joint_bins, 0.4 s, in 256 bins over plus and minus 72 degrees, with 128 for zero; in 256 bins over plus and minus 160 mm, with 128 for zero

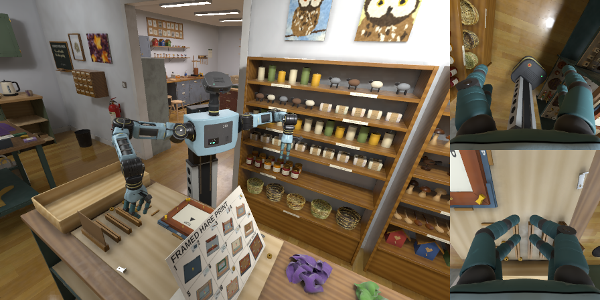R joints 37 107 -47 103 -79 80 -115, 341 -531 155, -3 -1 -100, 44 -90 0, 15, tips 19 -16 131, 19 15 131, -19 15 131, -19 -15 131. L joints 97 99 -82 132 -81 101 -14, 318 368 216, 0 0 -100, 67 -74 0, 112, tips 19 66 131, 19 -66 131, -19 -66 131, -19 66 131. Torso joints 722. Base. Camera 1117 -620 787, -75 50 -42, 54 84 4

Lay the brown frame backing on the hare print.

134 132 119 101 135 131 96 34 128 128 128 128 128 128 128 128 128 128 128 128 128 128 128 128 128 128 128 255 128 128 128 128 128 128 128 128 128 128 128 128 128 128 128 128
